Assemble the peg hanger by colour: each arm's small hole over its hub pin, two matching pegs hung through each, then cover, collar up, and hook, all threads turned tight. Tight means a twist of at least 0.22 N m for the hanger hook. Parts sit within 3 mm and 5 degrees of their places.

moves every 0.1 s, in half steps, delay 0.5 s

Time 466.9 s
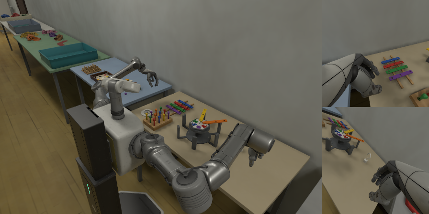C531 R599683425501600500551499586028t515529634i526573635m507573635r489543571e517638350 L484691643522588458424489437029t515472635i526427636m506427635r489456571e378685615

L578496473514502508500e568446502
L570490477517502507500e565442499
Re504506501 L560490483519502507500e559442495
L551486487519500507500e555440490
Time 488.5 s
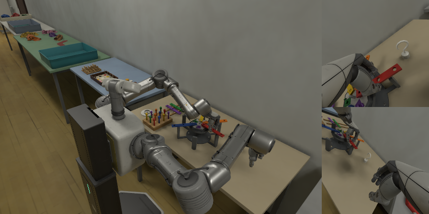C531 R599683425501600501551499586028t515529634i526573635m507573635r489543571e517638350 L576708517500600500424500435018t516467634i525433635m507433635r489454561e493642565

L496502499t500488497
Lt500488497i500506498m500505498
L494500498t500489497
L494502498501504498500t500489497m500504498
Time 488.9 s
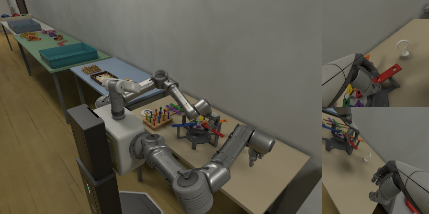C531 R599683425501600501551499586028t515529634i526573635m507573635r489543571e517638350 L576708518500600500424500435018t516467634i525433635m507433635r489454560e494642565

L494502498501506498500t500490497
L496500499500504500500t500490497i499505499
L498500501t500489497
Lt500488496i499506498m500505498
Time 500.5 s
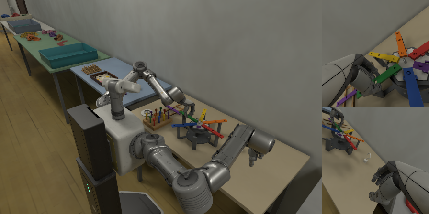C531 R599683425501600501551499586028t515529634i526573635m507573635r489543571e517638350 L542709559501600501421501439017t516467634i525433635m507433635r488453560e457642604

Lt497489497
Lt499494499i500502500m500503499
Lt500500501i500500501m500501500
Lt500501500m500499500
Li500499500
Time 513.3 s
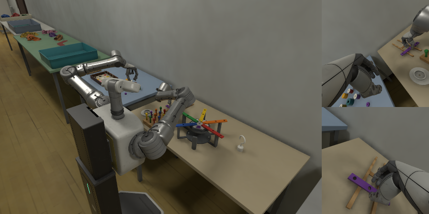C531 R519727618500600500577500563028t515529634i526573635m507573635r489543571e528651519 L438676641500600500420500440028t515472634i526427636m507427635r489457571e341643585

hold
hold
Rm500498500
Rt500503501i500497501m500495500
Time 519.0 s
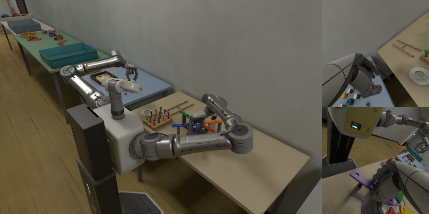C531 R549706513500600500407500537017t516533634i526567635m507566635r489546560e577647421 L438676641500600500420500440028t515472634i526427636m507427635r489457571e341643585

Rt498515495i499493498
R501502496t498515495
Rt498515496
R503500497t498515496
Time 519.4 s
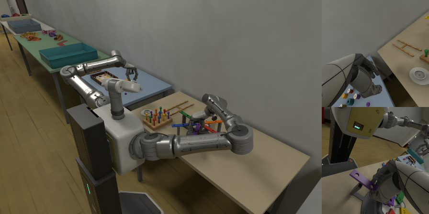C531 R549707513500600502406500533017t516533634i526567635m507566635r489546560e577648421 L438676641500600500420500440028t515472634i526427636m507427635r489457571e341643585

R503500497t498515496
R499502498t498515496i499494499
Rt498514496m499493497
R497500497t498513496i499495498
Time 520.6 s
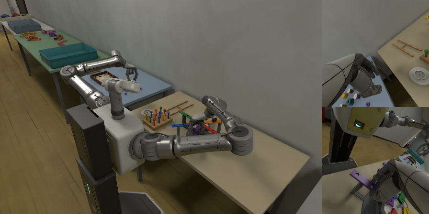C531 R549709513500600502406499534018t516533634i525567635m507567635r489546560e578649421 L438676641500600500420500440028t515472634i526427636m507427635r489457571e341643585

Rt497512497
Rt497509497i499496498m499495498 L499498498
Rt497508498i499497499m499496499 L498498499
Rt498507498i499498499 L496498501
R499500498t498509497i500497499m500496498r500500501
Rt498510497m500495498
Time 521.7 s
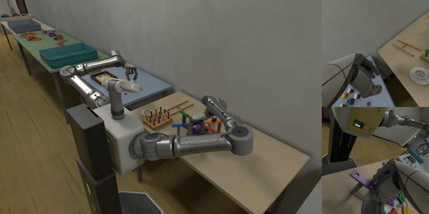C531 R549709513500600502406499534018t516532634i526567635m507566635r489546560e578649421 L437676641500600500420500440028t515472634i526427636m507427635r489457571e341643585

Rt498517495i499493498m499492497
Rt498517495
Rt498517495
Rt498516495
Rt499512497i499495499m500494498
Rt499504499i500498500m500498499
Rt500499500i500501500m500501500
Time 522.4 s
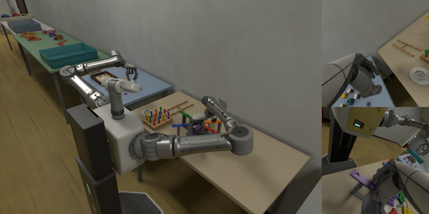C531 R549710513500600502406499534017t516533634i526567635m507566635r489546560e578649421 L438676641500600500420500440028t515472634i526427636m507427635r489457571e341643585

hold
Ri500501500m500501500
Rt500499500i500501500m500501500
Rt500497500i500503500m500503500
Rt499494500i500506500m500507500r500499503
Rr500498506
Rt500497500r500498508
Ri499502500m500502500r500498507
Rr500499505
hold
R501490498
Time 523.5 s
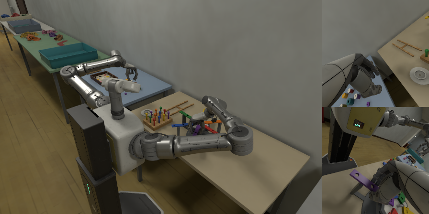C531 R549710513500600502406499534027t515528634i526572635m507571635r489546561e578649421 L438676641500600500420500440028t515472634i526427636m507427635r489457571e341643585

R499476498
R496460501e495478503
R492448508
R481458526500498500500
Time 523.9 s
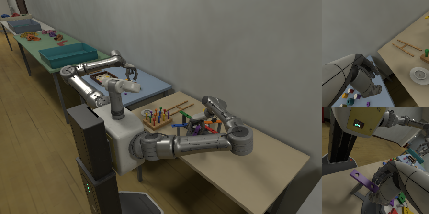C531 R549710513500600502406499534034t514525634i525575635m507576635r489543570e578649421 L438676641500600500420500440028t515472634i526427636m507427635r489457571e341643585

R469474548500496500500r500500501
R459488568500494500500e505496580
R450496578500494500500e502496594
R445498583500492500500e496496600
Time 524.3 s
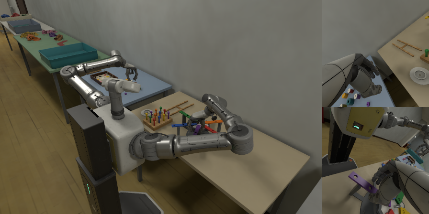C531 R549705514500600502406499534034t514525634i525576635m507576635r489543571e577647421 L438676641500600500420500440028t515472634i526427636m507427635r489457571e341643585

R442500584500492500500e491502603
R442500584502492501500e486504600
R444500584502492501500e479506602
R444498584502494501500e473506600
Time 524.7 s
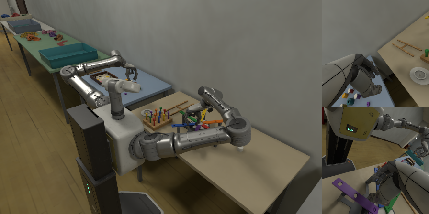C531 R542698524500600502405500532034t514525634i525576635m507576635r489543571e578644432 L438676641500600500420500440028t515472634i526427636m507427635r489457571e341643585

R444498584502494501500e467506601
R445498583500492500500e461510599
R445498583501492498500e453510597
R444500584502492499500e446508595
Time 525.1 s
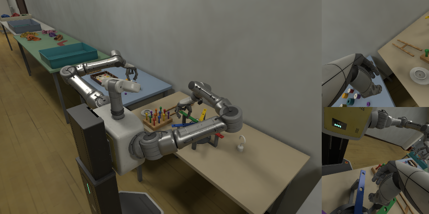C531 R530699543500600501403500526034t514525634i525576635m507576635r489543572e575644455 L438676641500600500420500440028t515472634i526427636m507427635r489457571e341643585

R444500584502494501500e440510594
R446498585502494501500e432512593
R447500583502492501500e424516589
R448506577502492499500
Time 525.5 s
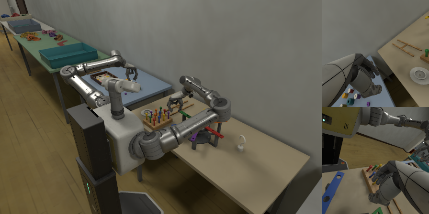C531 R518698562500600500402500520034t514525634i525576635m507576635r489543572e568645477 L438676641500600500420500440028t515472634i526427636m507427635r489457571e341643585

R452514570502494499500
R468532549
R482546530502498501500
R493542512e478522519
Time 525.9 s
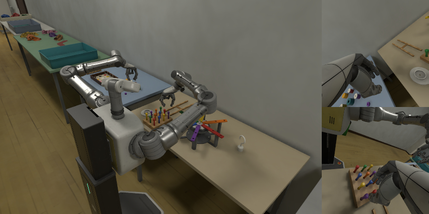C531 R505699581500600500401500515034t514525634i525576635m507576635r489543572e554646497 L438676641500600500420500440028t515472634i526427636m507427635r489457571e341643585

R498526501e492514508
R501510498502500499500e498510501
hold
R499498496
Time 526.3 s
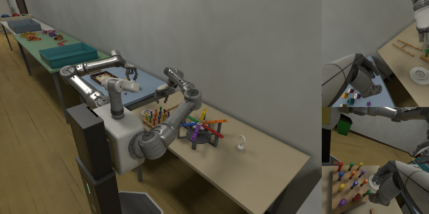C531 R495703596500600499401500510034t514525634i525576635m507576635r489543572e539651513 L437676641500600500420500440028t515472634i526427636m507427635r489457571e341643585

hold
hold
hold
hold
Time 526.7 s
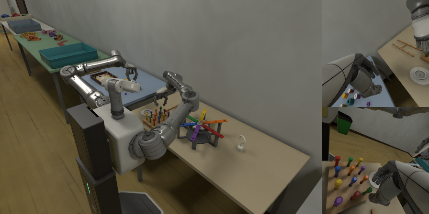C531 R494709599500600500400500510034t514525634i525576635m507576635r489543572e537655515 L438676641500600500420500440028t515472634i526427636m507427635r489457571e341643585

hold
R501498496
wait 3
R499510496t501503500i500498500m500497500
R499522496t501507500i500494500m500493500
R499526498t502509500i500491500m500490500
R501524498t502510500i500490500m500490500
R501514498t500503500i500499500m500499500r500500499
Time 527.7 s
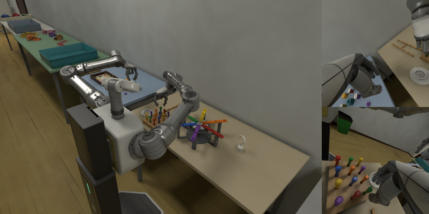C531 R494709598500600500400500509034t514525634i525576635m507576635r489543572e537655514 L438676641500600500420500440028t515472634i526427636m507427635r489457571e341643585

Rt500498500i501500500m500499500
R499498496t500501500i500498500m500498500
Rt500501500i499500500m500499500
Rt500506499i499498499m500498499r500501499
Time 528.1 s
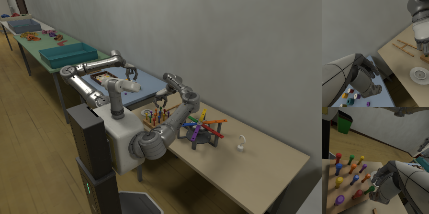C531 R494714598500600500400500509022t515531634i525570635m507569635r489543572e538658515 L438676641500600500420500440028t515472634i526427636m507427635r489457571e341643585

Rt500501500i500499500m500499500r500501498
Rt500501501
hold
Ri500499500
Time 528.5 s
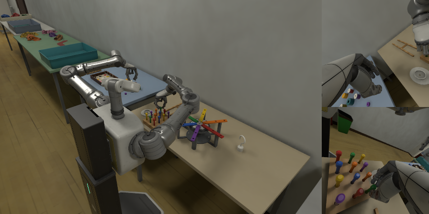C531 R494716598500600500400500509015t516534634i526566635m507565635r489543571e538659515 L438676641500600500420500440028t515472634i526427636m507427635r489457571e341643585

Rt501504500m499499500
Rt501505499i500499500
hold
Rm500498500
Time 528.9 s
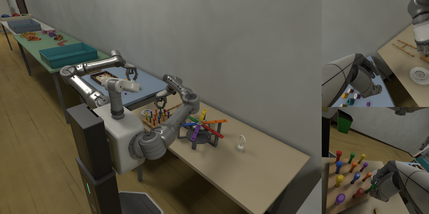C531 R494716598500600500400500509012t516536635i525565635m507564636r489544569e538659515 L438676641500600500420500440028t515472634i526427636m507427635r489457571e341643585

hold
hold
R499488496i499499500m500497499
R499474496
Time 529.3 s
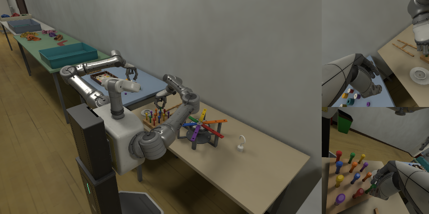C531 R494716598500600500400500509011t516538635i526565636m506564636r489544569e538659515 L438676641500600500420500440028t515472634i526427636m507427635r489457571e341643585

R499450498e488474505
R501428498e484460504
R501408496e484454500
R505400491500502500500e486450498
R522408481500506500500e504452485
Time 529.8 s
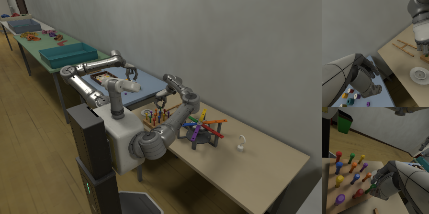C531 R494714598500600500400500509010t516538635i525566636m506563636r489544569e538658515 L438676641500600500420500440028t515472634i526427636m507427635r489457571e341643585

R541426470500512500500e527460470
R562452454499518502500e553472450
R578474442499522502500e570482432
R587490436500526500500e575488423
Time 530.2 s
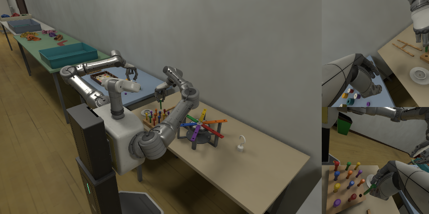C531 R494697598500600500400500510010t516538635i525566636m506563636r489544569e537650514 L438676641500600500420500440028t515472634i526427636m507427635r489457571e341643585

R587496436498526499500e567492421
R585498436498526499500e559494420
R585498436500526500500e553494419
R585498438500524500500e546498421
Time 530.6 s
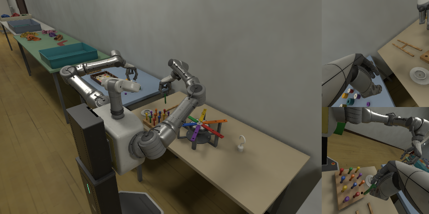C531 R505684591500600500402500520010t516538635i525566636m506563636r489544569e544640506 L438676641500600500420500440028t515472634i526427636m507427635r489457571e341643585

R582498441500524500500e538498427
R569500450498520499500e526500441
R552502460498516499500e518502457
R529508477e511506476
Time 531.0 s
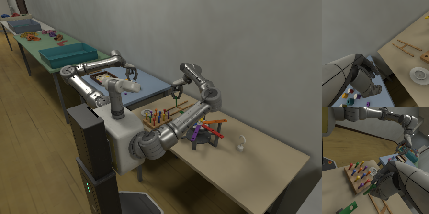C531 R525683578500600500408500540010t516538635i525566636m506563636r489544569e560638487 L438676641500600500420500440028t515472634i526427636m507427635r489457571e341643585

R514512487500504500500e506508491
R503510495e502506499
hold
hold
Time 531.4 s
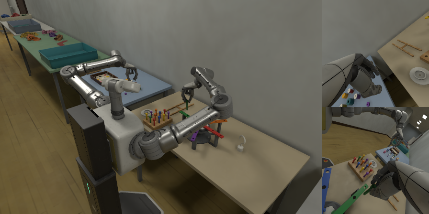C531 R541683566500600500416500555010t516538635i525566636m506563636r489544569e569637470 L438676641500600500420500440028t515472634i526427636m507427635r489457571e341643585

hold
R494504482501500502500
R489510470501500504500
R491512473500500506500
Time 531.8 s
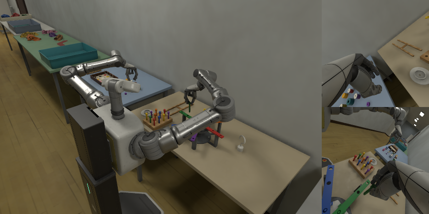C531 R544686564500600500418500557010t516538635i525566636m506563636r489544569e570638466 L438676641500600500420500440028t515472634i526427636m507427635r489457571e341643585

R494512482500500506500
R496510491
hold
R499504498
R499508496
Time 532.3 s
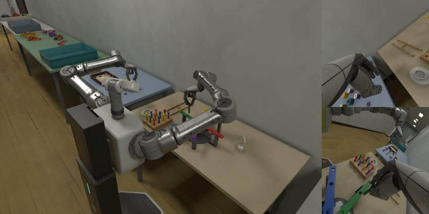C531 R543687561499600500418499557010t516538635i525566636m506563636r489544569e572638462 L438676641500600500420500440028t515472634i526427636m507427635r489457571e341643585

R499514496
R501520498502500501500
R501530498e503512503
R501540498e503514505
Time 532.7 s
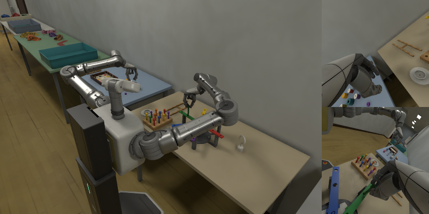C531 R542689559496600500418496557010t516538635i525566636m506563636r489544569e573640461 L438676641500600500420500440028t515472634i526427636m507427635r489457571e341643585

R499542496
R499542496
R499534496
R499522498
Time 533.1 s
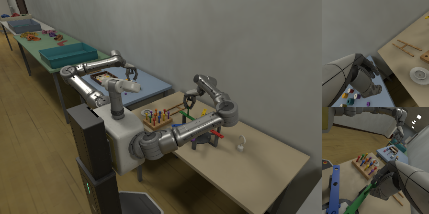C531 R542692559496600501418496557010t516538635i525566636m506563636r489544569e574642460 L438676641500600500420500440028t515472634i526427636m507427635r489457571e341643585

R499512498
R499506498
R501502498
hold
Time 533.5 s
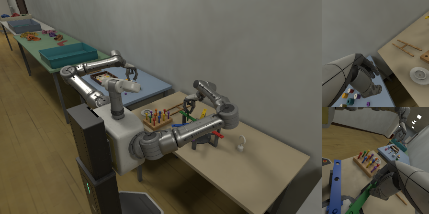C531 R542702559496600501418496557010t516538635i525566636m506563636r489544569e575646460 L438676641500600500420500440028t515472634i526427636m507427635r489457571e341643585

hold
hold
R499500496t500501500i500499500m500499500
Rt500499500i500499500m500499500
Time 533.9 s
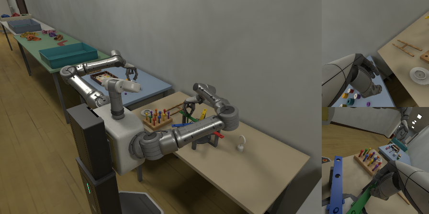C531 R542706559496600501418496557010t516538635i525566636m506563636r489544569e575648461 L438676641500600500420500440028t515472634i526427636m507427635r489457571e341643585

Ri500501500m500501500
Rt500499500
R501490498t500499500i500502500m500502500
R499478498t500498500i500502500
R492466498500498500500t499495500i500505500m500505500
R484462498500496500500t499493499i500507499m500507499r500500501e491476510
